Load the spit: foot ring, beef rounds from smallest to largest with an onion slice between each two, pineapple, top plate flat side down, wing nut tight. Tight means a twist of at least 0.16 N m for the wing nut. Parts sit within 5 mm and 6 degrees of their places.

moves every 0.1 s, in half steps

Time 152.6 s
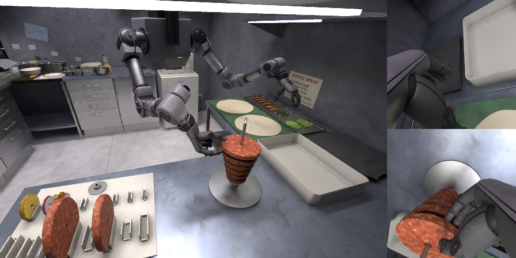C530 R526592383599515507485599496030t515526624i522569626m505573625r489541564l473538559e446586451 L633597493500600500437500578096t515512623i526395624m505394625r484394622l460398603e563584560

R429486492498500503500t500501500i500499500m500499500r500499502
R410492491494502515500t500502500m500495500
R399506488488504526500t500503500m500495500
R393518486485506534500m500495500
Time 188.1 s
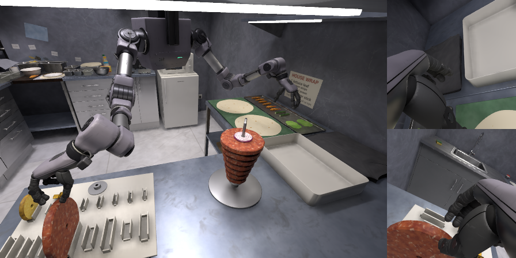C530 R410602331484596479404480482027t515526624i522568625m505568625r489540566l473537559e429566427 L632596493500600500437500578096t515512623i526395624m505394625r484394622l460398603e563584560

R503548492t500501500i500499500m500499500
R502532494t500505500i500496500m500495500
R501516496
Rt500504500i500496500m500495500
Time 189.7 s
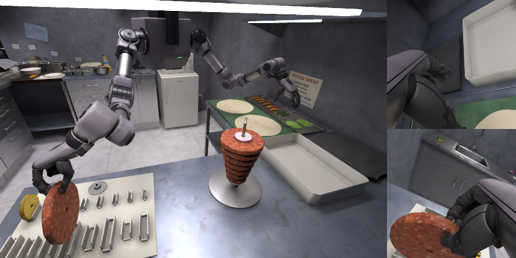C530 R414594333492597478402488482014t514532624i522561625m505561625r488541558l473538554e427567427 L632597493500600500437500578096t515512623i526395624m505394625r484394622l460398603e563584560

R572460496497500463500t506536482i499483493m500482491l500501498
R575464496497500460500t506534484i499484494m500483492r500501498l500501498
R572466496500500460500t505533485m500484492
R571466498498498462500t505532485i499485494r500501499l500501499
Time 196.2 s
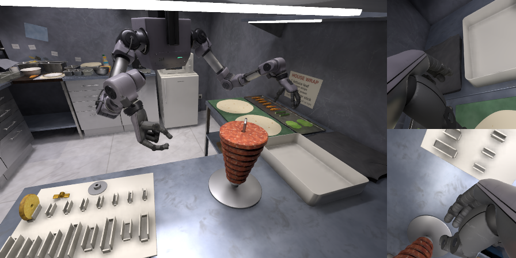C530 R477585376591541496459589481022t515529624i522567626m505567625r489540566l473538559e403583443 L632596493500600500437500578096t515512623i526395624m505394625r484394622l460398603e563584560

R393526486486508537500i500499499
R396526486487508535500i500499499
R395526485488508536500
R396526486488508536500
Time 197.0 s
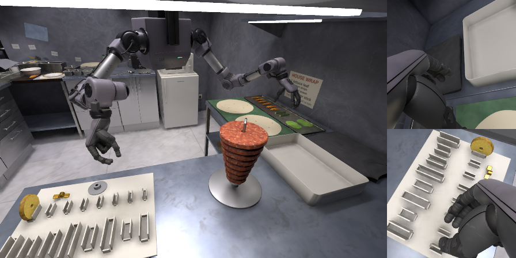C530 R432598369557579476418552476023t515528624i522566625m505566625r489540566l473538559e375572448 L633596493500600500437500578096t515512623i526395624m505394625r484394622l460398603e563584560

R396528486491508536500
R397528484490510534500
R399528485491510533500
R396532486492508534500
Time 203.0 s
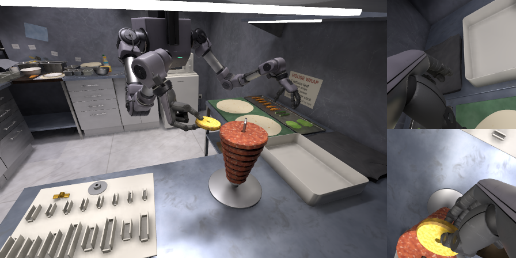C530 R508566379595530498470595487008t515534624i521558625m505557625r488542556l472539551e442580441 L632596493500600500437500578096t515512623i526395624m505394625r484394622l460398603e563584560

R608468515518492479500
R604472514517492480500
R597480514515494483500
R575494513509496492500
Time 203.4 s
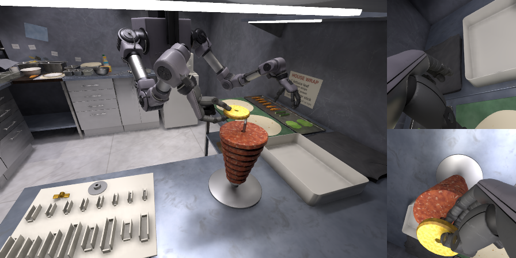C530 R531560382599516506484599498008t515534624i521558625m505557625r488542556l472539551e457573442 L633596493500600500437500578096t515512623i526395624m505394625r484394622l460398603e563584560

R549504511
R524508505
hold
R500500500
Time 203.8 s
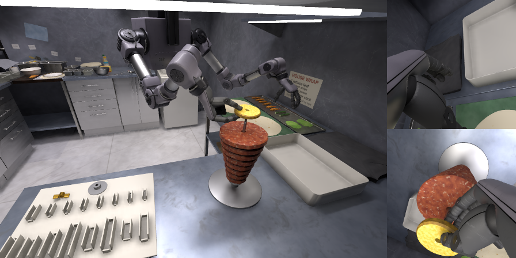C530 R537561384599515507485599499008t515534624i521558625m505557625r488542556l472539551e462571444 L632596493500600500437500578096t515512623i526395624m505394625r484394622l460398603e563584560

hold
R500502500498500499500
R500512500494500498500
R502524501490500500500
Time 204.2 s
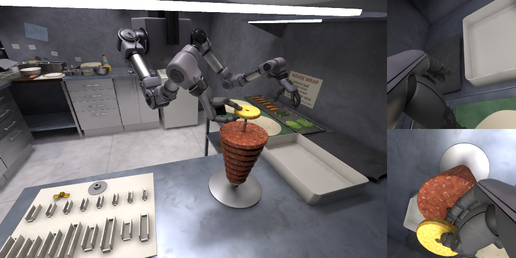C530 R537561384599515507486599497008t515534624i521558625m505557625r488542556l472539551e462572445 L633596493500600500437500578096t515512623i526395624m505394625r484394622l460398603e563584560

R502532501492500501500
R502536501493498502500
R501526496495490506500
R503514492496480512500
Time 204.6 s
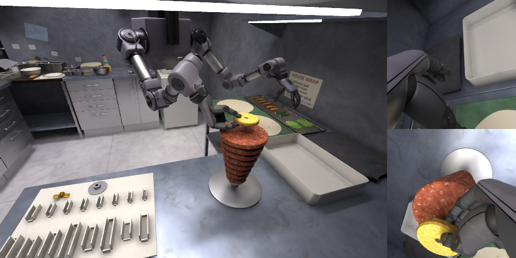C530 R538568384598518509483598491008t515534624i521558625m505557625r488542556l472539551e461574447 L632597493500600500437500578096t515512623i526395624m505394625r484394622l460398603e563584560

R505502486495474514500
R505500486495470516500
R504500488494470518500
R506500489494470518500
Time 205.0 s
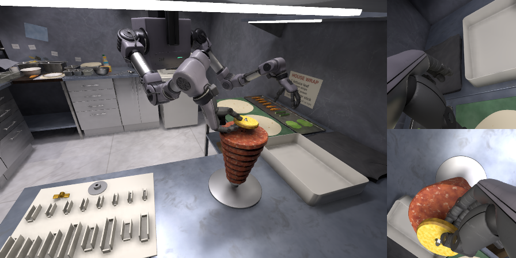C530 R538569382592529528475595484008t515534624i521558625m505557625r488542556l472539551e465564441 L632596493500600500437500578096t515512623i526395624m505394625r484394622l460398603e563584560

R507500490494470518500
R506500489495472516500t501514495i500494498m500494497l500501500
R503498492496480512500t500505498i500498499m500498499
R502500497498490506500t500499500i500501500m500501500l500499500
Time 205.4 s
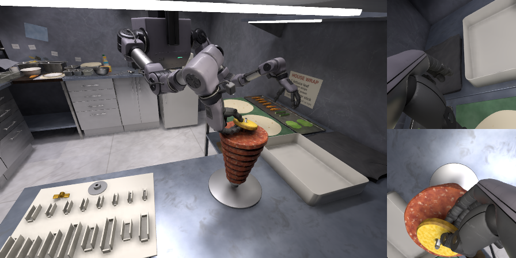C530 R539570381581540544469592475009t515534624i521559625m505557625r488542556l472540551e470551436 L633596493500600500437500578096t515512623i526395624m505394625r484394622l460398603e563584560

Rl500499500
Ri500501500m500501500
Rt500499500i500501500
Rt500497500i500503500m500503500
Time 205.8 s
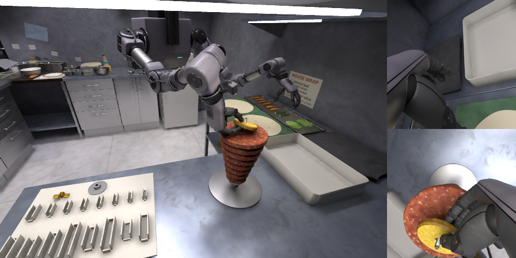C530 R539570381580540545468591474012t515532624i522560625m505559626r488542556l472539551e470550436 L632596493500600500437500578096t515512623i526395624m505394625r484394622l460398603e563584560

Rt500496500i500504500m500503500
Rt500498500i500502500
hold
Rt500501500
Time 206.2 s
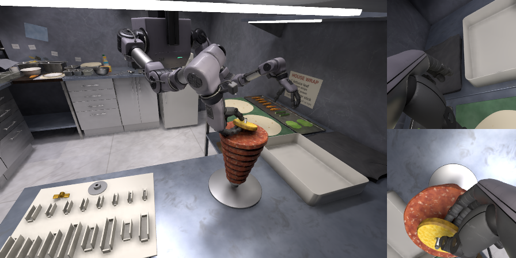C530 R539570381580540545468591474019t515529624i522563625m505563626r488542556l472539551e470550436 L633596493500600500437500578096t515512623i526395624m505394625r484394622l460398603e563584560

R498500499
R494500495
R484502491
R472502484
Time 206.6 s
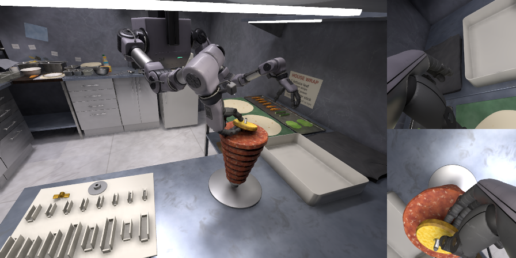C530 R538570380580540544468591474018t515530624i522563625m505563626r488542556l472539551e469551436 L633596493500600500437500578096t515512623i526395624m505394625r484394622l460398603e563584560

R461500479
R446488472499500502500
R433486473494502501500t500498500i500502500m500503500r500499503l500499503
R416504486486504499500t500496500i500504500m500505499r500499505l500499505
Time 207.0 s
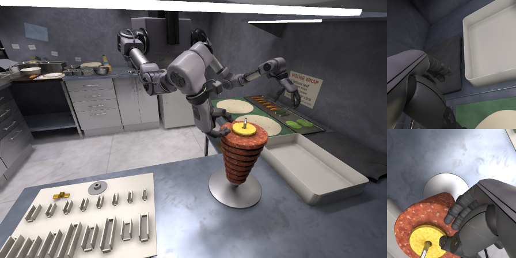C530 R527568375580541543468591473018t515530624i522563625m505563626r488542557l473539552e463553432 L633596493500600500437500578096t515512623i526395624m505394625r484394622l460398603e563584560

R404532502476506499500t500498500i500503500m500503499r500499505l500500506
R399544513472508501500t500496500i500505500m500505500r500499506l500499505
R399544515472510501500t500498500i500502500m500502500r500499505
R402542512475510504500t500495500i500505500m500505500l500499502
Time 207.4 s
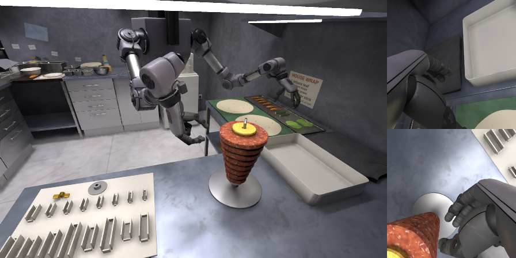C530 R507576376582549529465584458028t515526624i522568625m505569625r489540564l473537558e446574437 L633596493500600500437500578096t515512623i526395624m505394625r484394622l460398603e563584560

R403544513476512509500t500498500i500502500m500502500l500500501
R405542512478516513500t500495500i500505500m500505500
R406542513480518517500t500496500
R409540512483520520500
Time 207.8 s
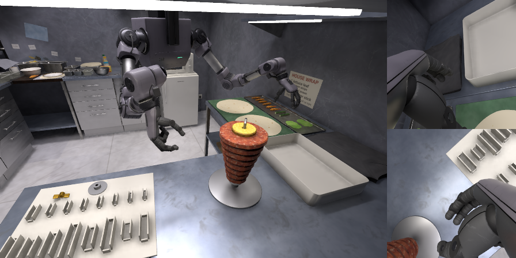C530 R487585378579560511453572450037t515521624i523573625m505573625r489540566l473537559e428586445 L632596493500600500437500578096t515512623i526395624m505394625r484394622l460398603e563584560

R408542514483522523500
R408542514485524524500
R409542512488524526500
R410542511490524527500
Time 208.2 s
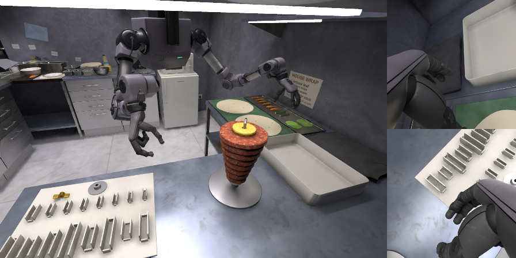C530 R466594380568573491433557452039t515520624i523574625m505574625r489540566l473537559e414593453 L632596493500600500437500578096t515512623i526395624m505394625r484394622l460398603e563584560

R410542511490524527500
R405544512491524528500
R405544512496522529500
R406544510496520529500
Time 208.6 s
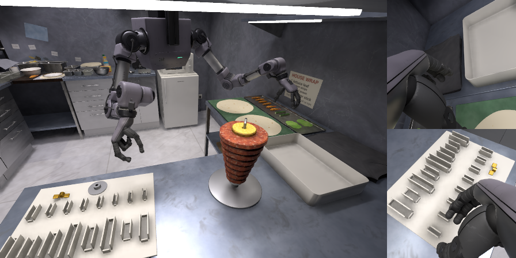C530 R446604382550584477416539462039t515520624i523574625m505574625r489540566l473537559e403595461 L632596493500600500437500578096t515512623i526395624m505394625r484394622l460398603e563584560

R406546510496518529500
R407546511496516529500
R406544510496512529500
R406544510496510529500
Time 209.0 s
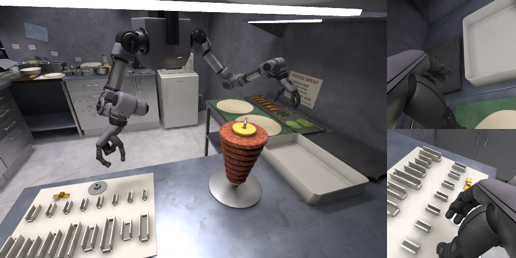C530 R426613383528591470406520471039t515520624i523574625m505574625r489540566l473537559e390594467 L633596493500600500437500578096t515512623i526395624m505394625r484394622l460398603e563584560

R403546510496510529500
R411546509495508526500
R426548505496506522500
R456544500498504513500
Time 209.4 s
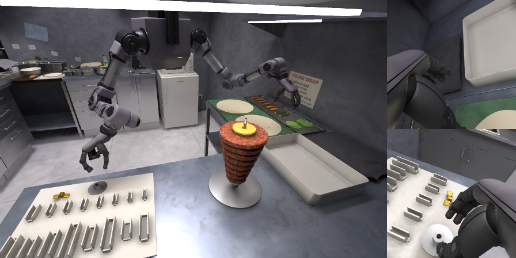C530 R406623385509594466403501476039t515520624i523574625m505574625r489540566l473537559e379591473 L632597493500600500437500578096t515512623i526395624m505394625r484394622l460398603e563584560

R484538495
R498522496500502503500
hold
R500500500500500500500
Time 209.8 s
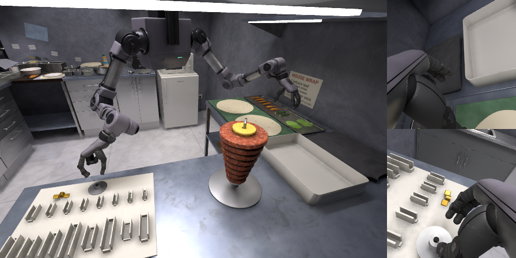C530 R404628384506594466403498478039t515520624i523574625m505574625r489540566l473537559e380592474 L633596493500600500437500578096t515512623i526395624m505394625r484394622l460398603e563584560

hold
hold
R501516496
R502534491
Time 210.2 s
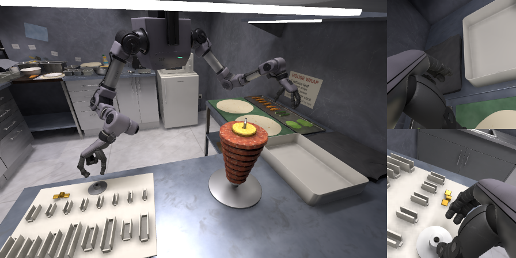C530 R404630384506594466403498477039t515520624i523574625m505574625r489540566l473537559e381593475 L632596493500600500437500578096t515512623i526395624m505394625r484394622l460398603e563584560

R503544490
R503542490
R502538491
R502534491t500502500i500499500m500499500
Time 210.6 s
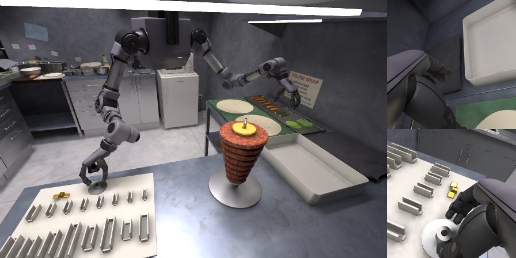C530 R405638382506594466403498477039t515520624i523574625m505574625r489540566l473537559e386595476 L633596493500600500437500578096t515512623i526395624m505394625r484394622l460398603e563584560

R502524494t500506500i500496500m500495500
R502512497t500509500i499492500m500492500
R500504500t500511500i499490500m500490500
Rt500501500i500499500m500500501
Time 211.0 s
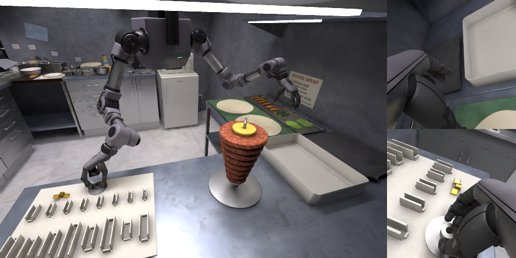C530 R405641381506594466403498477024t515528624i522567625m505567625r489540566l473537559e388596476 L632596493500600500437500578096t515512623i526395624m505394625r484394622l460398603e563584560

Rt501505499i500499500m500499500r500500499l500500499
Rt501510497i500498499m500498499r500500497l500500497
Rt501514496i499493498m500494498
Rr500500497
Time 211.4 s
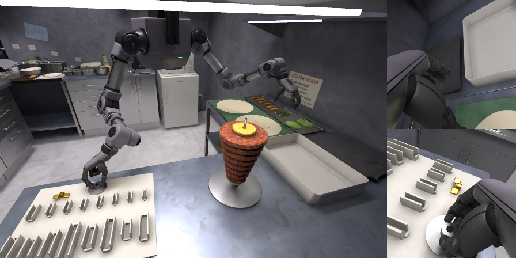C530 R405641381506594466403498477019t515531623i522565625m505565624r489540563l473537557e388596476 L633596493500600500437500578096t515512623i526395624m505394625r484394622l460398603e563584560

R499498502m500495499r500500497l500500498
R499488502l500500498
R500472500t501509498i500496500m500496500r500500497l500500498
R511444498500494500500t501506499i500497500m500496499r500501497l500501498
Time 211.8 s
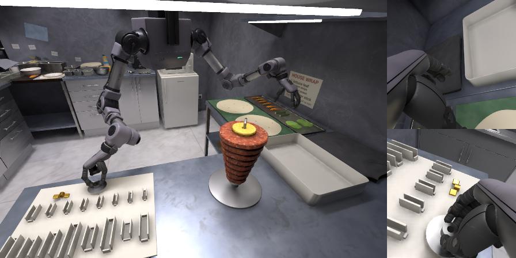C530 R405639381506594466403498477018t515532623i522565625m505566625r489540560l473537555e387596475 L633596493500600500437500578096t515512623i526395624m505394625r484394622l460398603e563584560

R528422499503486500500l500501498
R553418499504476498500t501508498i500496499m500495498r500501498l500501498
R573424499505466496500t501510497i500495498m500494498r500501498l500501498
R582430500505462496500t501511497
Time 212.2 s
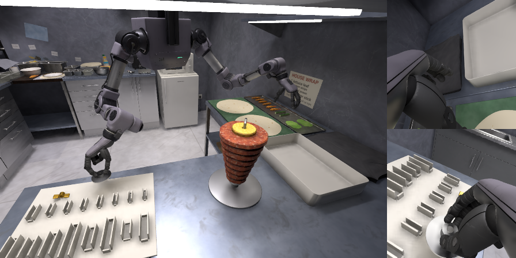C530 R415623381512594470407500462018t515531624i522564625m505565625r488542557l473539552e387595472 L632596493500600500437500578096t515512623i526395624m505394625r484394622l460398603e563584560

R583430499505462496500t502512496i499494498m500493497r500501499l500501499
R580434499505462496500t502512497l500501499
R580434499504460495500
R577438500502460497500r500501500
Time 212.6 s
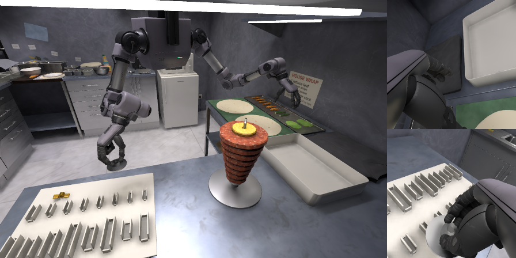C530 R433609382522595478422504438018t515532624i522564625m505565625r488542556l472540551e396597468 L633596493500600500437500578096t515512623i526395624m505394625r484394622l460398603e563584560

R574442500502462497500
R573444499502462497500
R571448498502462497500
R571450498501460496500
